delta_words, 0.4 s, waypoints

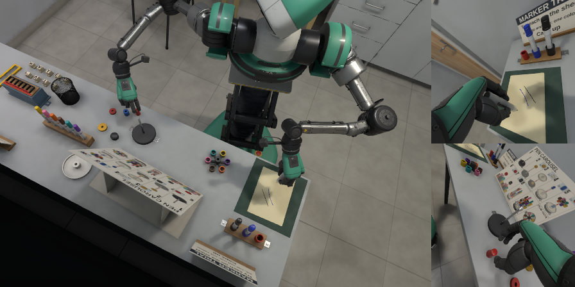R -280 996 665, 0 100 0, 28 0 -96, 34, tips 14 22 124, 24 71 125, 7 72 125, -10 40 66, -21 39 60. L 322 953 332, 1 100 1, -25 0 97, 11, tips 16 -34 124, 24 -60 126, 6 -60 125, -10 -42 58, -22 -41 52. Base. Camera 1072, 6 90 44, 100 -7 0

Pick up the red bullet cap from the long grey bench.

R left 3 down 39 open 1t501501500i500499500m500499500r500500500l501500499 L right 1 down 35 near 4 tipleft 1 close 11t500494499i499502499m500503499r500500500l500500500 B500500500
